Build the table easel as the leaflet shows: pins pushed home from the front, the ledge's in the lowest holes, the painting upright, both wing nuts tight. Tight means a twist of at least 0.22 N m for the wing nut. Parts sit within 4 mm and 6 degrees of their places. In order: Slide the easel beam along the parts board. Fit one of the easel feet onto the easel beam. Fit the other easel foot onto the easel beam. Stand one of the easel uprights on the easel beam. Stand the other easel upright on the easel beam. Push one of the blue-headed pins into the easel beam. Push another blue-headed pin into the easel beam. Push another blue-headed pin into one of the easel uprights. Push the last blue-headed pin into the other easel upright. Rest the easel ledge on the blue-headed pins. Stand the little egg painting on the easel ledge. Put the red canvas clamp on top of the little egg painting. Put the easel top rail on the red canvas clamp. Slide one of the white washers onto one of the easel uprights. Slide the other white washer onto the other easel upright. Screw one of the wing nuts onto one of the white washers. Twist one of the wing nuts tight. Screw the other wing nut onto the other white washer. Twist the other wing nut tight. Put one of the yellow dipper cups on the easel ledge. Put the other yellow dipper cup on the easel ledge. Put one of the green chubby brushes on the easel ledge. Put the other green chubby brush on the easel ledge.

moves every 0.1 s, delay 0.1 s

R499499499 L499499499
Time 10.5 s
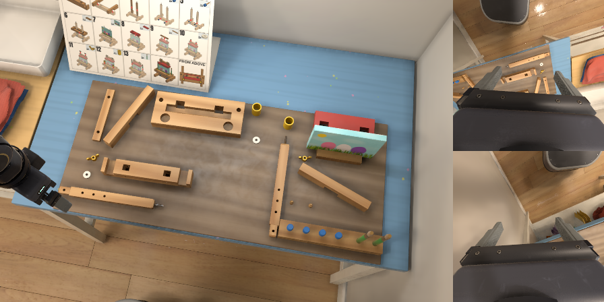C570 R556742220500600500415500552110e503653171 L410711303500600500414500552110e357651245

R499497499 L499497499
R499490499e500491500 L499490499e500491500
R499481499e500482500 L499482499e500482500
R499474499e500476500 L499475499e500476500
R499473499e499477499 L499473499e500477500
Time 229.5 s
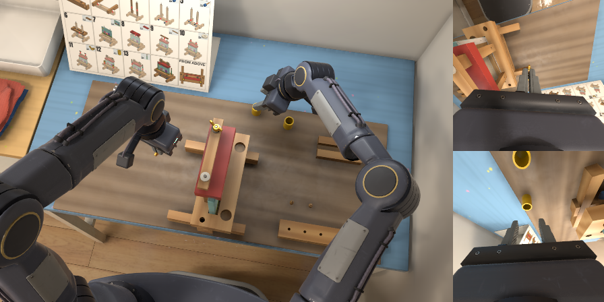C570 R519769383455587521458500409042e570693299 L463729332500600500411500546003e429632273

L541469482500487499500
L541473481500487499500
L538478480499488500500
L533485481499489500500
L523491485500492500500
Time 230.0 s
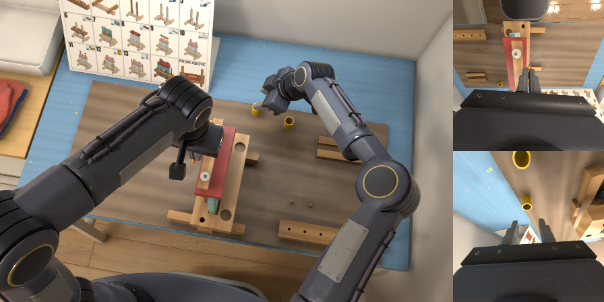C570 R519769383455587521458500409042e570693299 L484715323500600500403500525003e435631266

L510497492
hold
hold
hold
L499499499
hold
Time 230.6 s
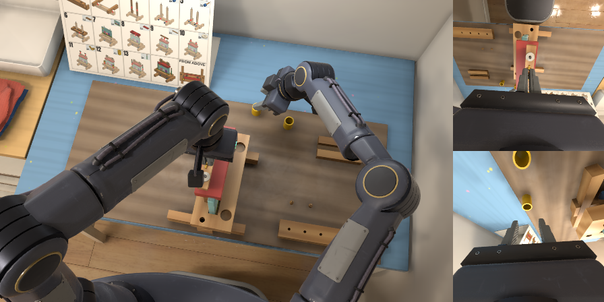C570 R519769383455587521458500409042e570693299 L489714320500600500402500520003e438631265

L498499499
hold
hold
hold
L497499488
L495499478
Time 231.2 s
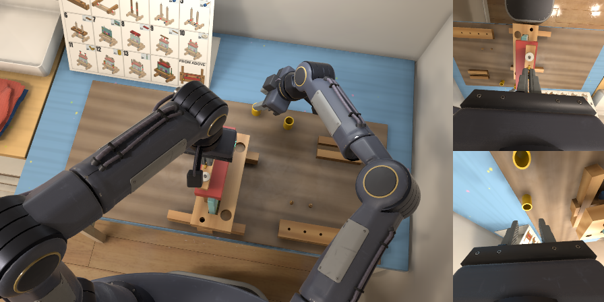C570 R520769383455587521458500409042e570693299 L489714320500600500402500520003e438631265

L495499481
hold
hold
L500501500
L500504499
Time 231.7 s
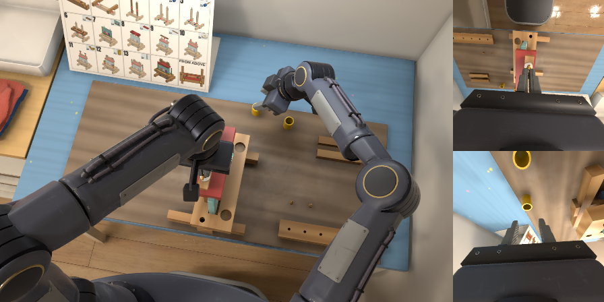C570 R520769383455587521458500409042e570693299 L487714315500600500402500520003e434630262

L499508498
L499509499
L499508499500503500500
L500504499500521500500e501500503
L500502499500541500500e497500506
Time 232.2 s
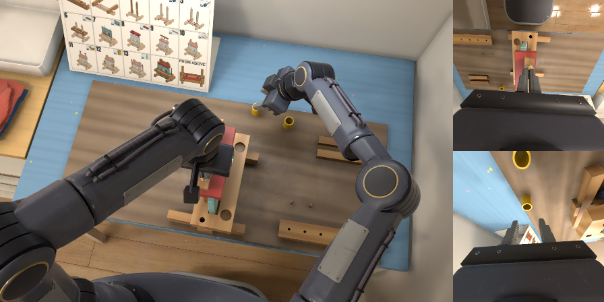C570 R519769383455587521458500409042e570693299 L487717315500600500403500524003e435630263

L500500499500551499500
L499500499500554499500
L499500499501555499500
L499500499501554499500
L500500499501554499500
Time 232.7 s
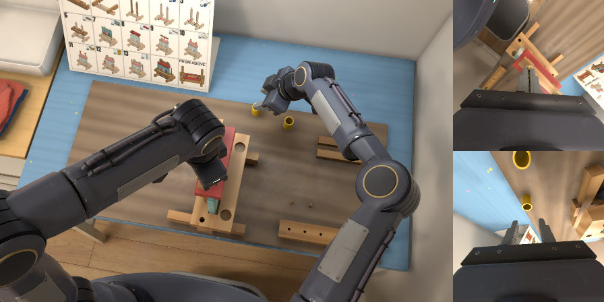C570 R519769383455587521458500409042e570693300 L487718315500600500460500591003e432631267

L500500499500554500500
L500500499500555500500e496502506
L499500499500554499500
L499500498500553499500
L499500499500554499500
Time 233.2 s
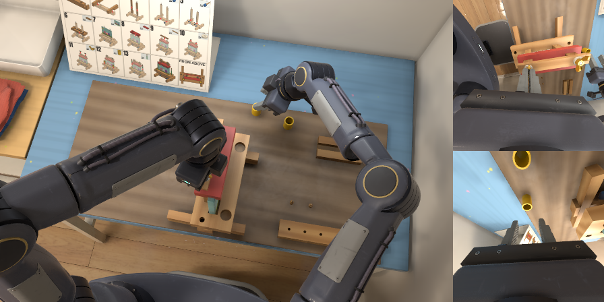C570 R520769383455587521458500409042e570693299 L487718314500600500553500585003e428632270

L500500499501553500500
L500499499501554500500
L499499499500553500500
L499499499500554500500
L499499499501554500500e496502505
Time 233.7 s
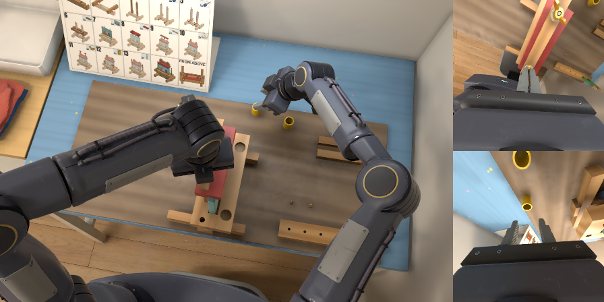C570 R519769383455587521458500409042e570693299 L487718314500600500600500505003e425633274

L499499499501549499500
L499499499501533499500
hold
L500499499501502500500
hold
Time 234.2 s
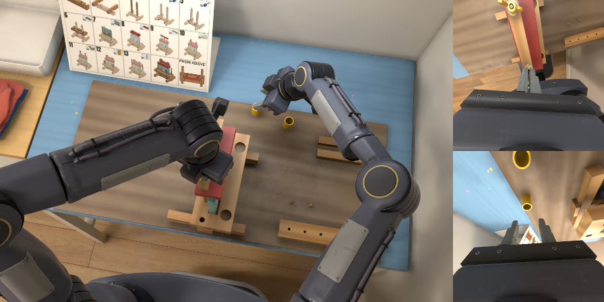C570 R519769383455587521458500409042e570693299 L487718314501600500587499450003e423634276

L500499500501500500539
hold
hold
hold
hold
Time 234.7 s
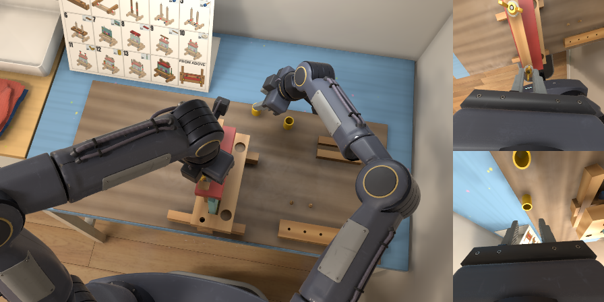C570 R519769383455587521458500409042e570693299 L487717315500600500587500450024e423634276

hold
L499500498500497500500
L499500499500479500500
L500499499500459500500
L500499499500448499500
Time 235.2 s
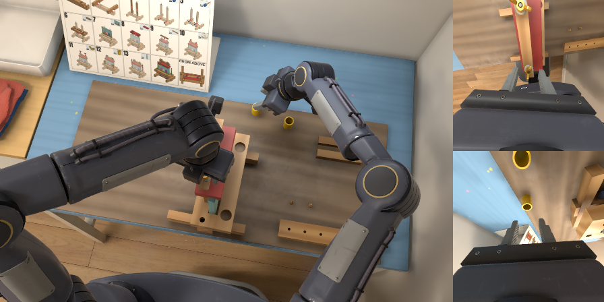C570 R519769383455587521458500409042e570693299 L487718314500600500595500468042e423634276

L499499499500445499500
L499500499499444500500
L499500499499445500500e509497493
L500500499500445500500
L499499499500444500500
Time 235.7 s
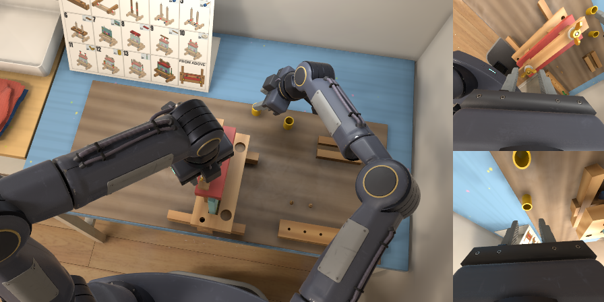C570 R519769383455587521458500409042e570693299 L487718315501600500585500553042e426632272

L499499499500444500500
L499499500500444500500
L500499499500445500500
L500500499500445500500
L499500499500445500500e510498491
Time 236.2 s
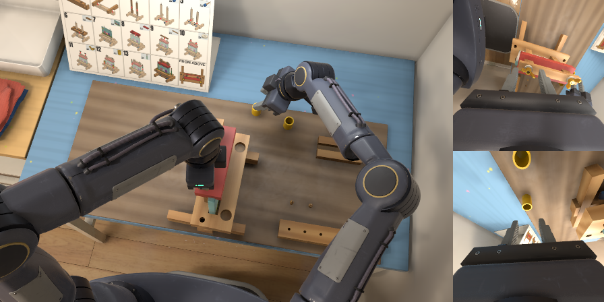C570 R519769383455587521458500409042e570693299 L487717315500600501491499600042e429631269

L499500499499445500500
L499499499499445500500
L499499499500444500500
L499499498500444500500
L499500498500444500500
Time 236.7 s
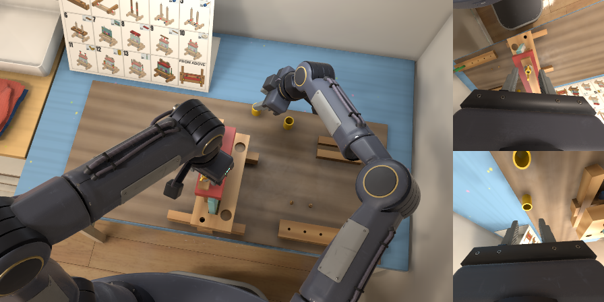C570 R519769383455587521458500409042e570693299 L487717315500600500411500546042e434630264

L500500499500445500500e513500490
L500500499500445500500
L499499499500444500500
L499499499500444500500
L499499499500444499500
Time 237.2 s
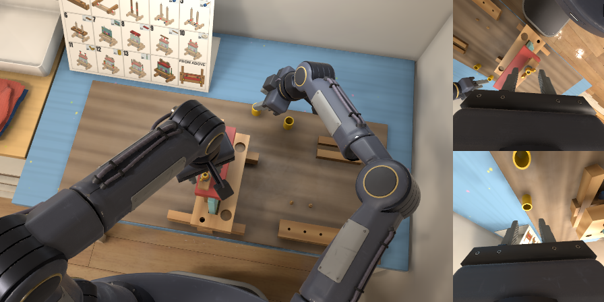C570 R520769383455587521458500409042e570693299 L487718314500600500413500451042e439630259

L500499499500445499500e517501487
L499500499500444500500
L499500499500444500500
L499500499500444500500
L499499499500449500500
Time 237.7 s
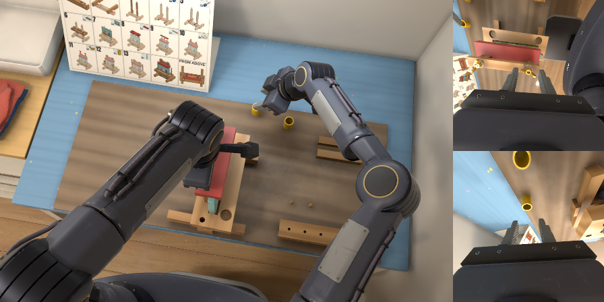C570 R520769383455587521458500409042e570693300 L487718314501600500494500400042e447631253

L500499499500466500500
hold
hold
hold
L498499499500500500460
L498499499500503500460
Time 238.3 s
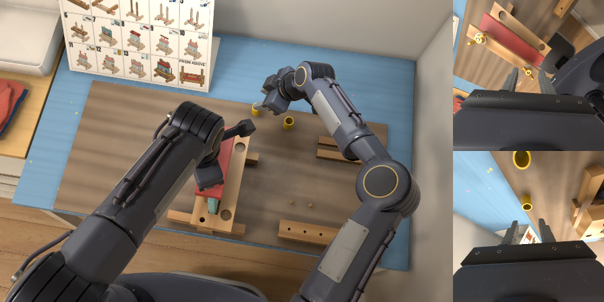C570 R520769383455587521458500409042e570693300 L488718314500600500533500406042e452632249

L498500499500521500460
L499500499500543500500
L498499500500555500473
L499499500501557499500
L499499499501558499500
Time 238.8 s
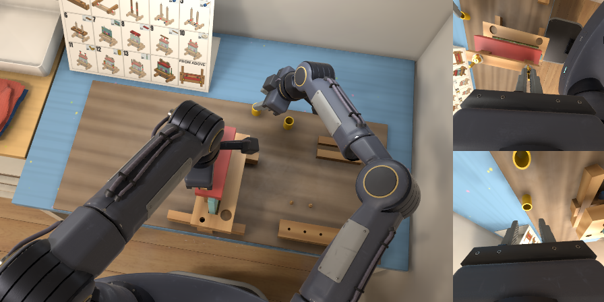C570 R520769383455587521458500409042e570693300 L487718314500600500484500401003e447631253

L499499499500558500500
L499499499500558500500
L499499499500556500500e490500510
L499499499501556500500
L500499499501557500500
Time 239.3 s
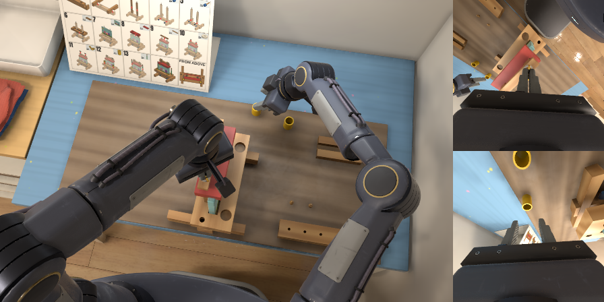C570 R519769383455587521458500409042e570693299 L487718315500600499407500463003e438630260

L499499499501558500500
L499499499501558499500
L499499499501557499500
L500499499501557499500
L500499499501557500500
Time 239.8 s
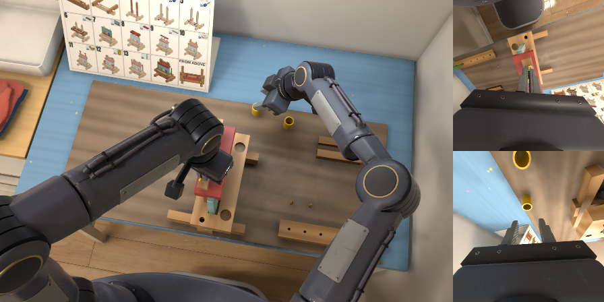C570 R519769383455587521458500409042e570693299 L487718315500600499420500560003e433630265

L500499499501557499500e495502506
L499499499500558499500
L500499499500558499500
L500499499500558499500
L500499499500557499500
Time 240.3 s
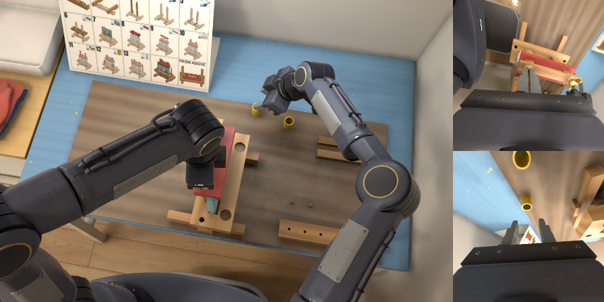C570 R519769383455587521458500409042e570693299 L487718315500600500511500599003e429631269

L499499499500558499500
L499500499500557499500
L499500499500557499500
L499500499500557500500
L500500499500557500500e497502506
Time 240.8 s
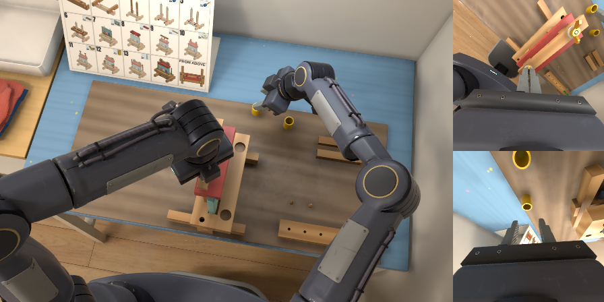C570 R519768383455587521458500409042e570693299 L487718315500600500591500542003e425633273

L500500499500554500500
L499500499500534500500
L499500499500513499500
hold
hold
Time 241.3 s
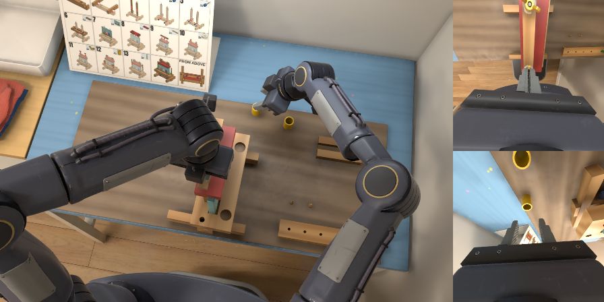C570 R519769383455587521458500409042e570693299 L487718315501600500596499472003e424633275

L500499499500500500539
hold
hold
hold
L499500499
hold
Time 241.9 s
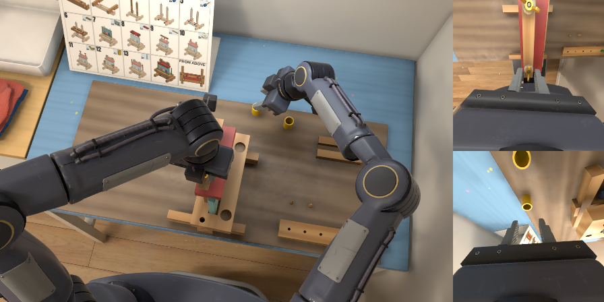C570 R519769383455587521458500409042e570693299 L487718315501600500596499472024e424633275

hold
hold
L499499499500497500500
L499499499500479500500
L500499499500458500500
L500499499500447500500
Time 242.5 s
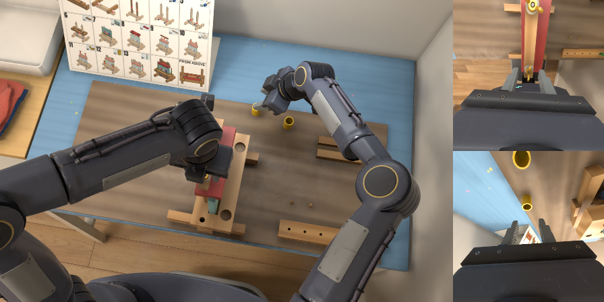C570 R519769383455587521458500409042e570693299 L487718315501600500599499483042e424633275

L499499499500445500500
L499500499500444500500
L499500499500444500500
L500500499500444500500e510497492
L500499499499444500500
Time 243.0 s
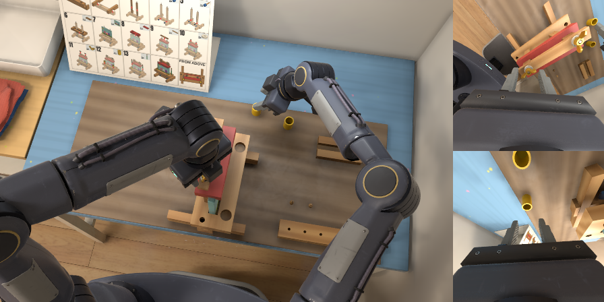C570 R519769383455587521458500409042e570693299 L487718315501600500570499572042e426632272

L500499499499445500500
L499499499500445500500
L499500499500445500500
L499500499500445500500
L499500499499444500500
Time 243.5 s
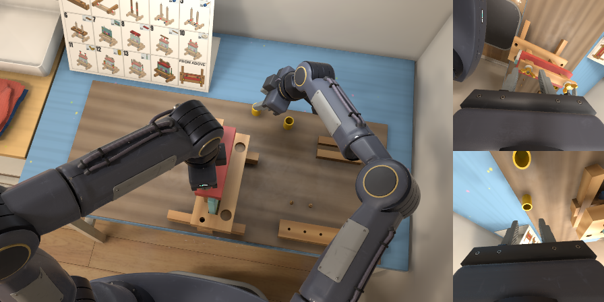C570 R519769383455587521458500409042e570693299 L487718315501600500478500598042e430631268

L499499499499445500500e511499491
L499499499500444500500
L500499498500444500500
L499500498500445500500
L499500499500444500500
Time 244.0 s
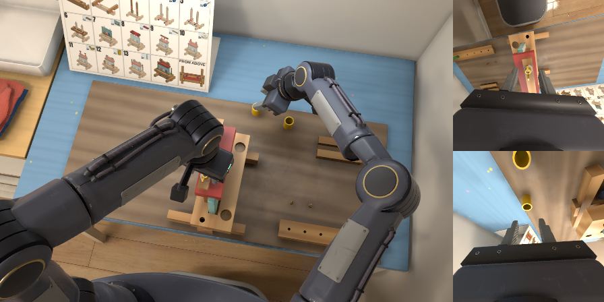C570 R520769383455587521458500409042e570693299 L487718314501600500406501534042e435630263

L500499499500444500500
L500499500500446500500e514500490
L499499499500445500500
L499500499500444500500
L499500499500444499500
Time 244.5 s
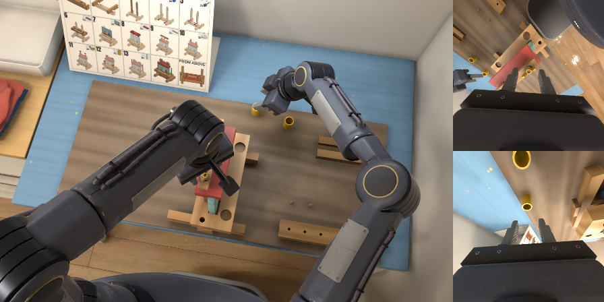C570 R519769383455587521458500409042e570693300 L487718315500600500420500440042e441630258

L499500499500445499500e518503487
L499499499500444500500
L500499498499445500500
L499499499500444500500
L499500499500448500500
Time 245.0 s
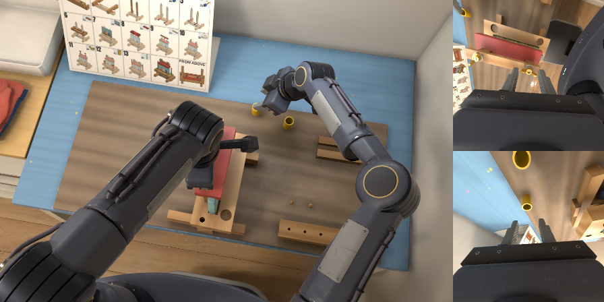C570 R520769383455587521458500409042e570693300 L487718314500600500508500400042e449631251

L499500499500467500500
hold
L499499499500498500500
L499499499
L499499499500500500460
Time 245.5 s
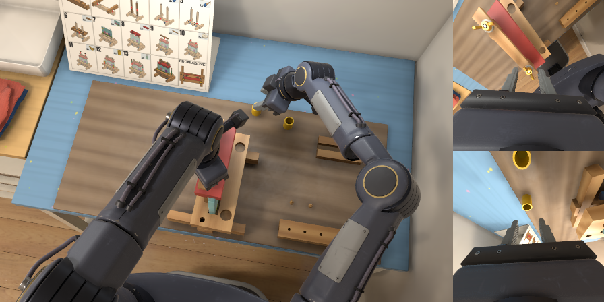C570 R520769383455587521458500409042e570693300 L487718315500600500555500416042e455633248

L499500499500500500460
L499500499500500500460
hold
hold
L499499499500499500471
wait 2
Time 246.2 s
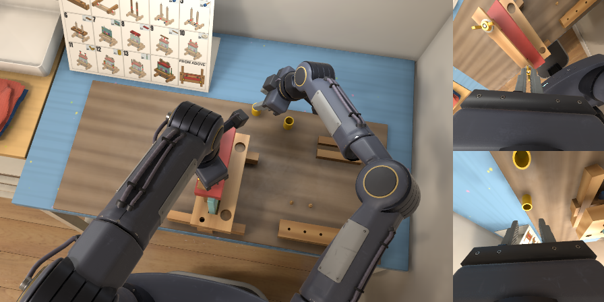C570 R520769383455587521458500409042e570693300 L487718315500600500555500417003e455633248

L499499499501504500500
L499499499501522500500
L499499499500542499500
L499499499500552499500
L499499499500555499500
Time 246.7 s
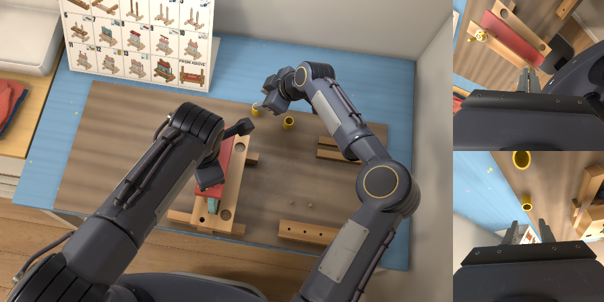C570 R520769383455587521458500409042e570693299 L487718314500600500529500404003e451632250

L500499499500555500500
L499499499500556499500
L499499499500556499500
L499499499500555499500e488499511
L500499499500556500500
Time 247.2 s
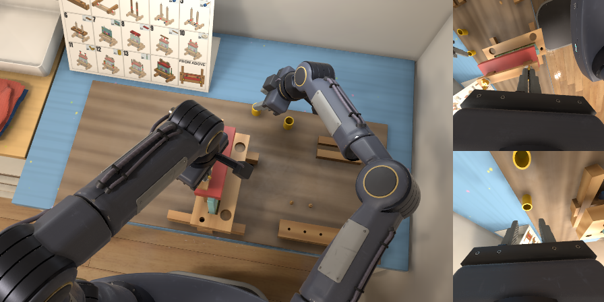C570 R520769383455587521458500409042e570693299 L487718315500600500436500423003e442630257

L500499499501555500500
L499499499501555499500
L499499499500556499500
L499499499500554500500
L499499499501555500500
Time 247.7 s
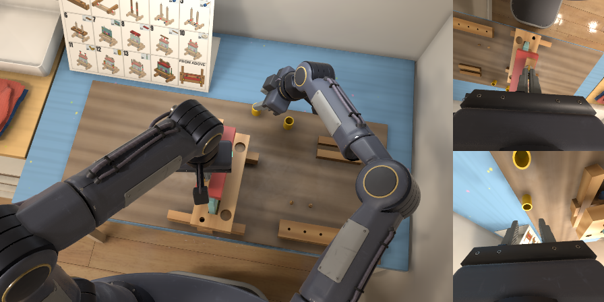C570 R519769383455587521458500409042e570693299 L487718314501600499401501511003e436630263

L499499499501555500500
L499499499501556499500
L500499499501554499500e495501506
L500499499500555499500
L500499498500555499500
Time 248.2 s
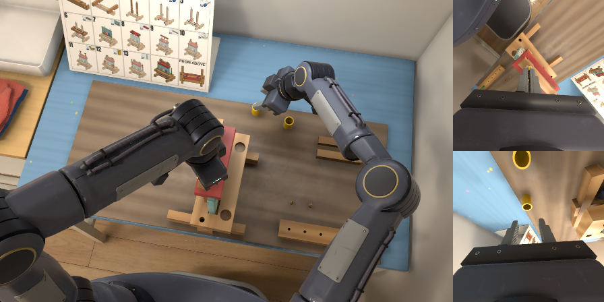C570 R519769383455587521458500409042e570693299 L487718315500600499455500589003e431631267

L500499499501554499500
L500499499501555499500
L500499499500556499500
L499499498500555499500
L499499498500555499500
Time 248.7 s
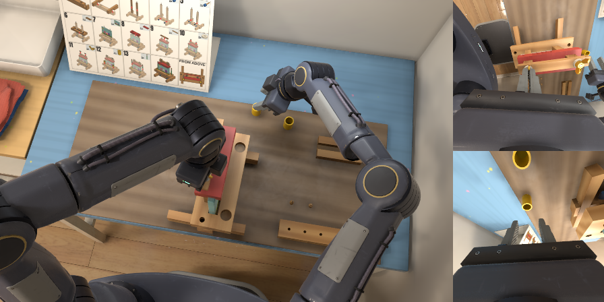C570 R519769383455587521458500409042e570693299 L487718315500600500550500587003e428632271

L499499498500556500500
L500499499500554500500e497502506
L500499499500555500500
L499500499500552500500
L499499499500534499500
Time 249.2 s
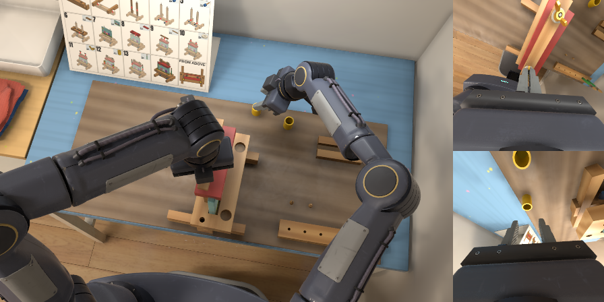C570 R519769383455587521458500409042e570693299 L487718315500600500600500507003e425633274

hold
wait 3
L499499498500500500538
hold
hold
hold
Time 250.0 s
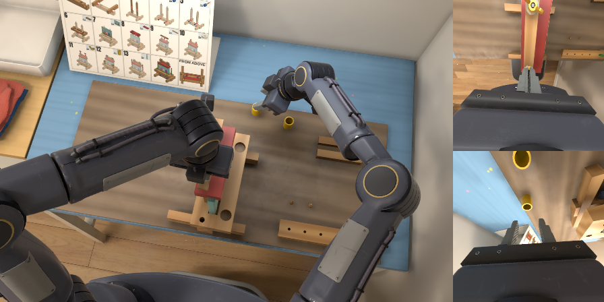C570 R519769383455587521458500409042e570693299 L487718315500600500597500477003e424633276

hold
hold
L500500500
hold
L499500499500497500500
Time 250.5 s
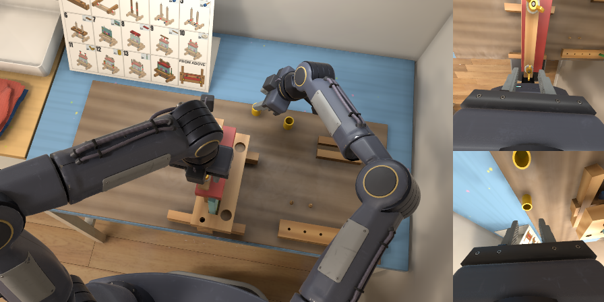C570 R519769383455587521458500409042e570693299 L487718314501600500597499477041e424633276

L499499499500480500500
L499499499500459500500
L500499499500448500500
L500500499500444500500
L499500499500444500500e509497492
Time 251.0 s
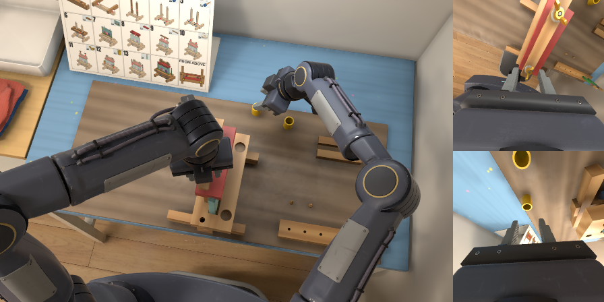C570 R519769383455587521458500409042e570693299 L487718314501600500597499525041e425633274

L499499499500443500500
L500499499500445500500
L500499499500444500500
L499500499499446500500
L499500499499444500500
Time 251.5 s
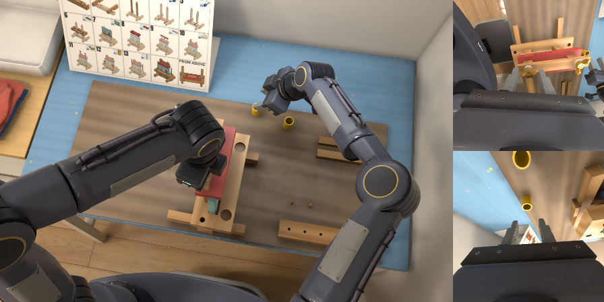C570 R519769383455587521458500409042e570693299 L487718314500600500531500595041e428631270

L499500499500444500500
L500499499500444500500e510498491
L499499499500445500500
L499499499500446500500
L499500499499445500500
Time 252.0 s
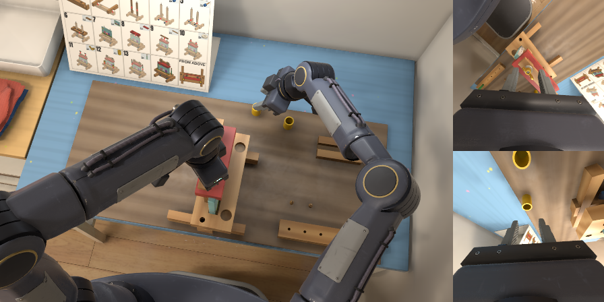C570 R519769383455587521458500409042e570693300 L487718315501600500437500577041e432630266

L499500499499445500500
L499499499500445500500
L499499498500444500500e513500489
L500499498500445500500
L500499499500444500500
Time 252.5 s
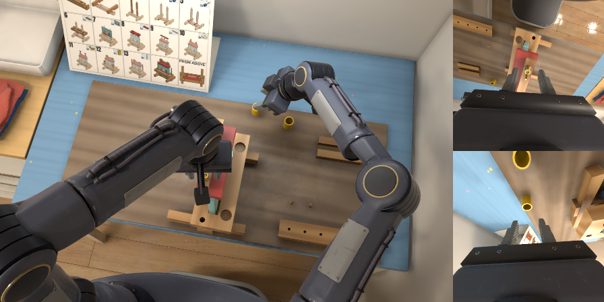C570 R519769383455587521458500409042e570693300 L487718314501600500401501490041e437630261

L499500500500444500500
L499500499500445500500
L499500499500446500500
L499499499500444500500
L499499499500445500500e520504486
